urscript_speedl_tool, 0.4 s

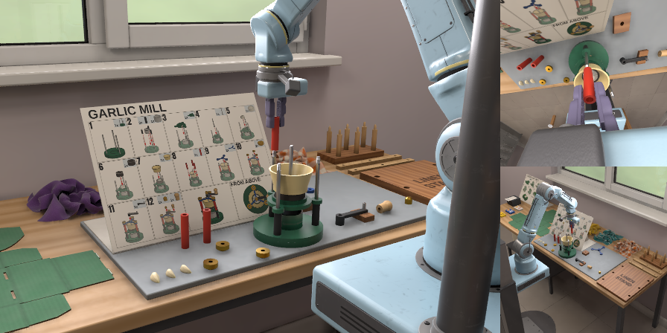R 50 245 1147, 0 100 0, 83 0 56, 15. Base. Camera 1252, 0 29 96, 100 -1 0

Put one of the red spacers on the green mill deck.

speedl(in_tool([0.000, 0.000, 0.023, 0.00, 0.00, 0.00]), a=5)
rq_move(221)
set_base([0.000, 0.000, 0.000])
